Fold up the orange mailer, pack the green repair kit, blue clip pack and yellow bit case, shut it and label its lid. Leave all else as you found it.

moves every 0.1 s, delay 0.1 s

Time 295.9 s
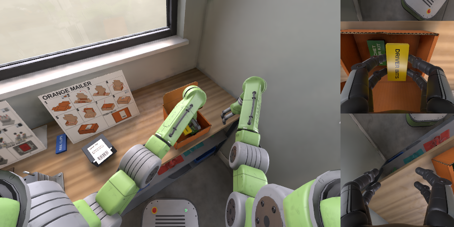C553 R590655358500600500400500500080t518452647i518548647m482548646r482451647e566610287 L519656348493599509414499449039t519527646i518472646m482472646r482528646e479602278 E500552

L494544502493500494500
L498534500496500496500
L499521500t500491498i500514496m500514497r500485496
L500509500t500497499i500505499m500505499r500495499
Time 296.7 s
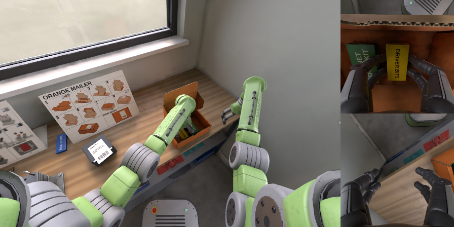C553 R591655359500600500400500500080t518452647i518548647m482548646r482451647e567610287 L518673349499600500414500449043t519529646i518470646m482470647r482530646e478608283 E500552

L499499499t500505500i500495500m500495500r500506500
Lt500505500i500494500m500495500
hold
Li500498500
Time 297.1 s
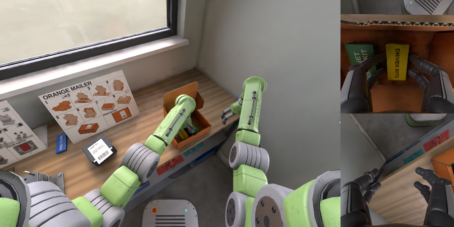C553 R591655359500600500400500500080t518452647i518548647m482548646r482451647e567610287 L518673349500600500414500449053t519534646i518465646m482466647r482535646e478608283 E500552

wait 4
L498500499
hold
L498500499
hold
hold
L502475495501500501500
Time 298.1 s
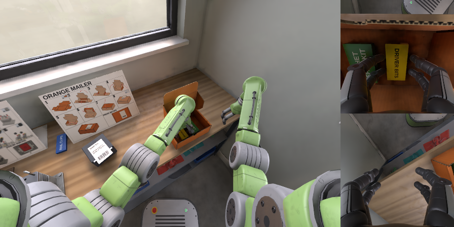C553 R591655359500600500400500500080t518452647i518548647m482548646r482451647e567610287 L517674349500600500414500449054t519535646i518465646m482465647r482535646e478608283 E500552

L506451490504500502500
L509443486509501505500
L508448480513503507500t500503500i500497500m500497500r500503500
Re500499501 L500460469515509506500t500509500i500491500m500491500r500509500e492506464
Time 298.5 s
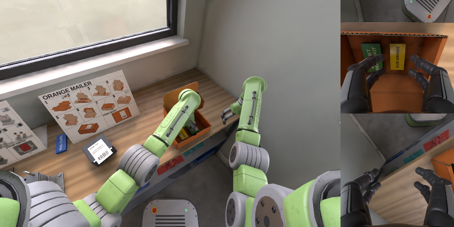C553 R591655358500600500400500500080t518452647i518548647m482548646r482451647e567610287 L520658346496600507414500449054t519535646i518465646m482465647r482535646e478603278 E500552

L489473458514516504500t500514500i500486500m500486500r500514500
L480482452512520503500t500517500i500483500m500483500r500517500
L474485455511521503500t500517500i500482500m500482500r500518500
L467489467509520504500t500518500i500482500m500482500r500518500
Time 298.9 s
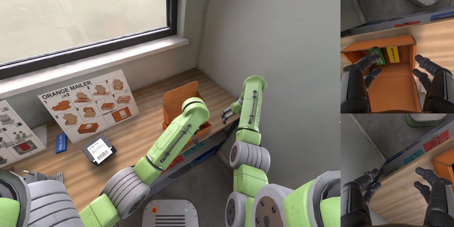C553 R590654359500600500400500500080t518452647i518548647m482548646r482451647e566609287 L517643332494595530405504468082t519549646i518451647m482451647r482549647e469607259 E500552

L463491481506517505500t500517500i500482500m500482500r500518500
L459493495504514506500t500513500i500486500m500486499r500514500
L456495505502513507500
L452496512501511508500t500503500
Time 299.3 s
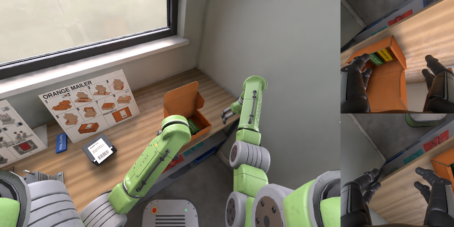C553 R591654359500600500400500500080t518452647i518548647m482548646r482451647e567609288 L502639323499591541400501495126t519571647i518428647m482428647r482572647e456613245 E500552

L450496518501510508500
L448497522500509509500
L447497525500508509500
L446497526500508509500
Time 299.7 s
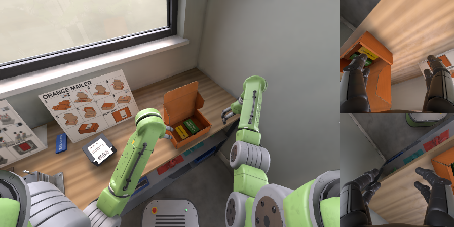C553 R591654359500600500400500500080t518452647i518548647m482548646r482451647e567609288 L481638330496590542401490511126t519574646i518426647m482426646r482574647e453615242 E500552

L446497526500508509500
L447496526500509508500
L447497526500509508500
L446497525501508509500
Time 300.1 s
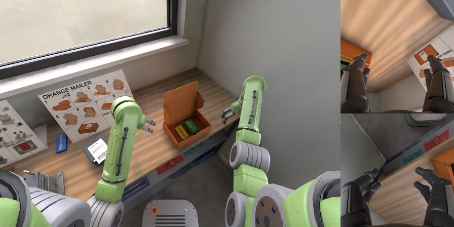C553 R591654359500600500400500500080t518452647i518548647m482548646r482451647e567609288 L459637341491590542405479524126t519574646i518426647m482426646r482574647e454617248 E500552

L447497524501508509500
L447496521500509508500
L447497517499509507500
L447497511498509506500
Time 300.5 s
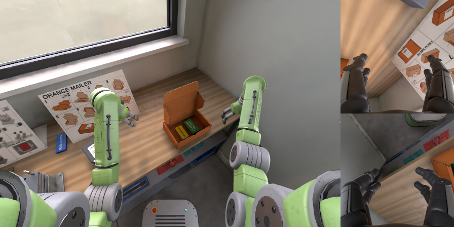C553 R591654359500600500400500500080t518452647i518548647m482548646r482451647e567609287 L436636352487589543412469536126t519574646i518426647m482426646r482574647e451617257 E500552

L448498504497509505500
L448498497496510504500
L449499491495510503500
L449499484494510502500
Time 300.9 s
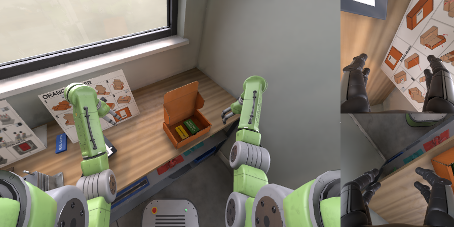C553 R591654359500600500400500500080t518452647i518548647m482548646r482451647e567609287 L414635354487591540420466550126t519574646i518426647m482426646r482574647e445615265 E500552

L451499478493511501500
L451499473492511500500
L451500469490511499500
L452501467490511499500
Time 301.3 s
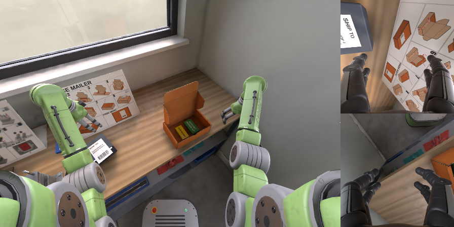C553 R591654359500600500400500500080t518452647i518548647m482548646r482451647e567609287 L393635345492594533430472566126t519574646i518426647m482426646r482574647e436611267 E500552

L452500466490511499500
L452500465490511499500
L453501466490511499500
L454502468490510499500
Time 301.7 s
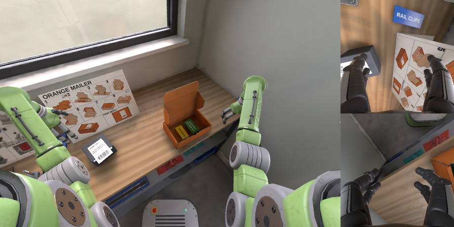C553 R591654359500600500400500500080t518452647i518548647m482548646r482451647e567609287 L373636330500598519442484580126t519574646i518426647m482426646r482574647e424604269 E500552

L457504473491509500500
L463512484493508500500
L470520497495505500500
L477529511497502501500
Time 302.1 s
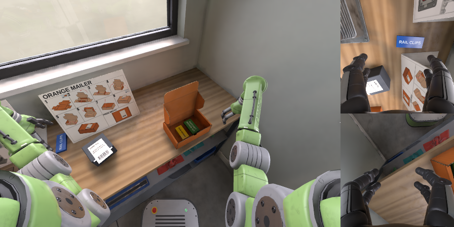C553 R591654359500600500400500500080t518452647i518548647m482548646r482451647e567609287 L355639319504600506454497589126t519574646i518426647m482426646r482574647e411600272 E500552

L483535520499501502500
L486538525
L488535525
L493522516
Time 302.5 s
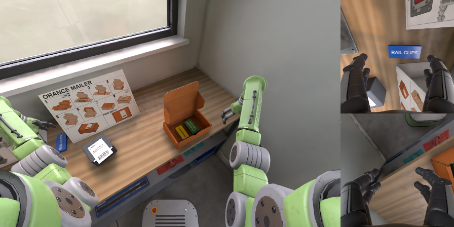C553 R591654359500600500400500500080t518452647i518548647m482548646r482451647e567609287 L345653325505600502457500590126t519574647i518426647m482426646r482574647e403604278 E500552

hold
hold
L502498500
hold
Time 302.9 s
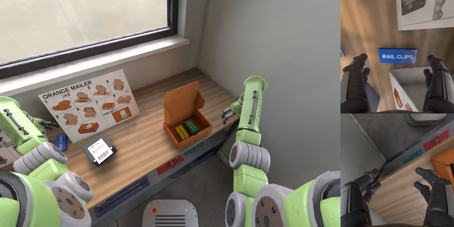C553 R591654359500600500400500500080t518452647i518548647m482548646r482451647e568609287 L343659329504600503457499590126t519574647i518426647m482426646r482574647e402605281 E500552

L501502501e502496501
Re500497501 L503514501e502502501
L504526501
L505529501
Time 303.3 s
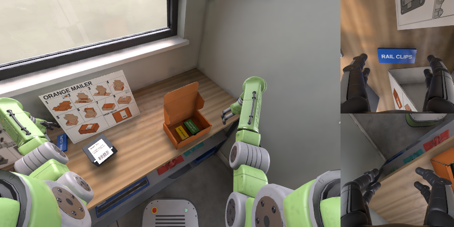C553 R591655359500600500400500500080t518452647i518548647m482548646r482451647e567609287 L343662330504600503457499590126t519574647i518426647m482426646r482574647e402606281 E500552

L503522501t499497500i500503500m500504500r500497500
L502516500t499491500i500509500m500509500r500491500
L501510499t500488500i500511500m500513500r500489500
L501504499t500490500i500510499m500505500r500490499
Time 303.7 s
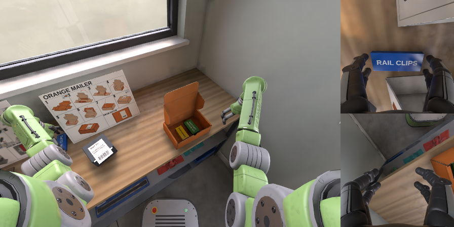C553 R591655359500600500400500500080t518452647i518548647m482548646r482451647e567609287 L345673331504600503457499590124t518570647i518430647m482431647r482570647e403610281 E500552

Lt500498501i500502501m500504501r500498501
Lt500496503i500511504m500513504r500489504
Lt500490504i500521505m500523504r500480505
Lt500487503i500524504m500525504r500477504
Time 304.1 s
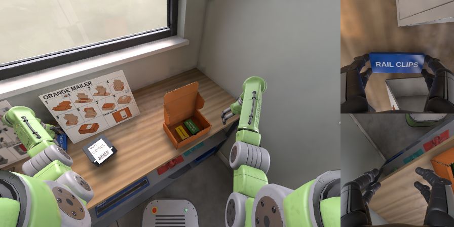C553 R591655359500600500400500500080t518452647i518548647m482548646r482451647e567609287 L344674331503600503457499590116t518566647i518434647m482434646r482566647e403610281 E500552

Lt500487502i500522503
L501496499m500523503r500477503
L501476499
L502453496
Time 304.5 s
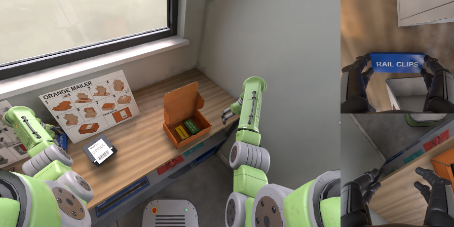C553 R591655359500600500400500500080t518452647i518548647m482548646r482451647e567609287 L345673331503600503457499590113t518565648i518436648m482436647r482565648e403610281 E500552

L509445485
L517450473
L521457467500497500500
L524465469500491500500
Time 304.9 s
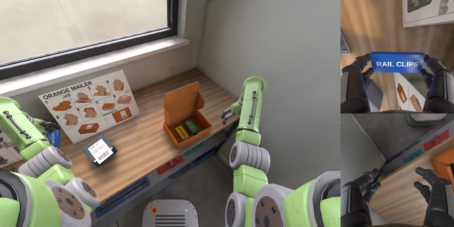C553 R591655358500600500400500500080t518452647i518548647m482548646r482451647e567609287 L348654325502600504457498590113t518565648i518436648m482436647r482565648e407607276 E500552

L531478486500478500500
L539489505500465501500
L548495517498459499500
L554496522497458497500
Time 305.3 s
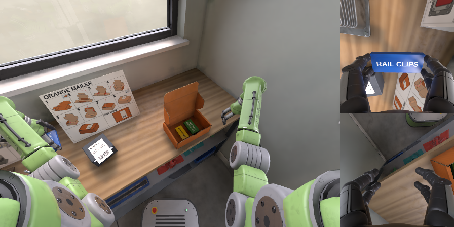C553 R591655359500600500400500500080t518452647i518548647m482548646r482451647e567609288 L361644320498600505432495573113t518565648i518436648m482436647r482565648e418605270 E500552

L556496523497460497500
L557496522498463497500
L557496522499466498500
L557495522499469498500
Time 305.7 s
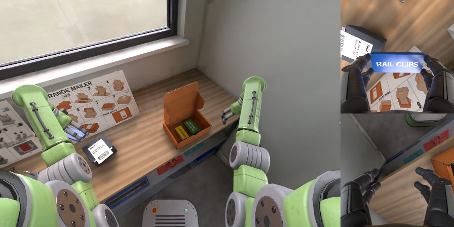C553 R591655359500600500400500500080t518452647i518548647m482548646r482451647e567609287 L384642330499600501403499523113t518565648i518436648m482436647r482565648e430600270 E500552

L558495522499471499500
L554496521499473499500
L534498513500483499500
hold
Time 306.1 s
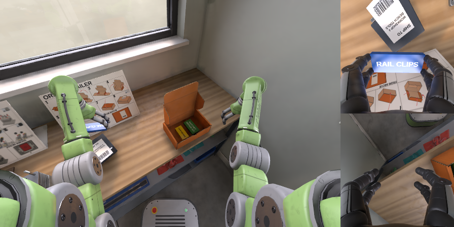C553 R591655359500600500400500500080t518452647i518548647m482548646r482451647e567609287 L407640340499600500402499480113t518565648i518436648m482436647r482565648e439599272 E500552

L501499499
hold
L500499499500500499500
B498493505
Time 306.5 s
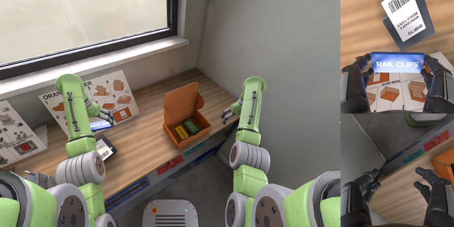C553 R591655359500600500400500500080t518452647i518548647m482548646r482451647e567609287 L410640341500600500403500475113t518565648i518436648m482436647r482565648e440599273 E500552

B495482513
B491470522
B488459528
B485450534
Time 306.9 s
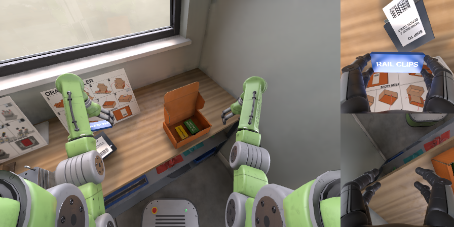C553 R592655358501600500400501500080t518452647i518548647m482548646r482451647e569609286 L412641340501600500403501474113t518565648i518436648m482436647r482565648e442599271 E500552

B484444539
B484441541
B484442541
B485445539
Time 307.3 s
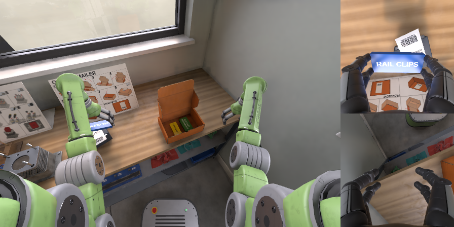C552 R591655359500600500400500500080t518452647i518548647m482548646r482451647e567609288 L411640341500600500403500475113t518565648i518436648m482436647r482565648e439599273 E500552

B486451534
B489460528
B492472520
B495484512
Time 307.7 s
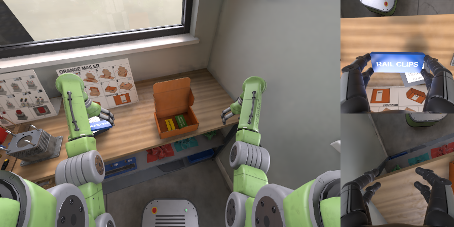C553 R590655359500600500400500500080t518452647i518548647m482548646r482451647e565609288 L410640341500600500403500474113t518565648i518436648m482436647r482565648e438599273 E500552

hold
hold
hold
hold
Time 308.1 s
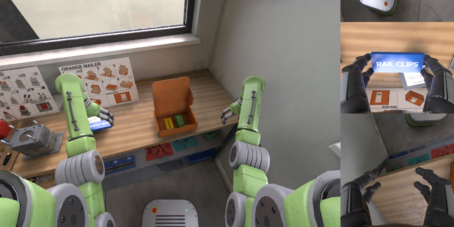C553 R590655359500600500400500500080t518452647i518548647m482548646r482451647e566609287 L410640341500600500403500474113t518565648i518436648m482436647r482565648e439599273 E500552

hold
hold
hold
hold
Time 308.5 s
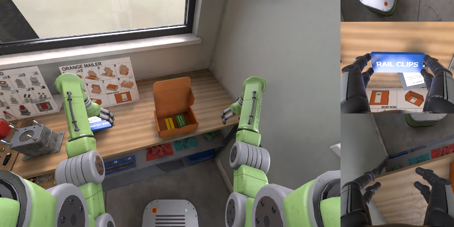C553 R591655359500600500400500500080t518452647i518548647m482548646r482451647e567609287 L410640341500600500403500474113t518565648i518436648m482436647r482565648e439599273 E500552

hold
hold
L523503498502500501500
L548506497504500501500
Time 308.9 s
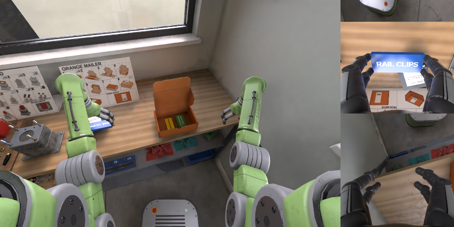C553 R591655359500600500400500500080t518452647i518548647m482548646r482451647e567609287 L411640341500600500403500474113t518565648i518436648m482436647r482565648e441600271 E500552

L559508495505500501500
L559507496505500501500
L557508496505500501500
L556509497504500500500
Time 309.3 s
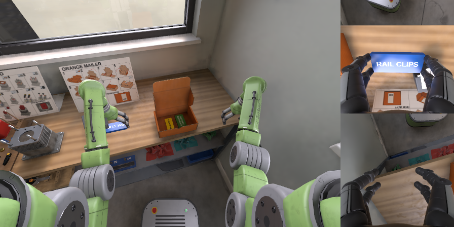C553 R591655359500600500400500500080t518452647i518548647m482548646r482451647e567609287 L432643341498600507403499474113t518565648i518436648m482436647r482565648e448606265 E500552

L556508497504500500500
L557506497503500500500
L557504496
L556502495500500500500
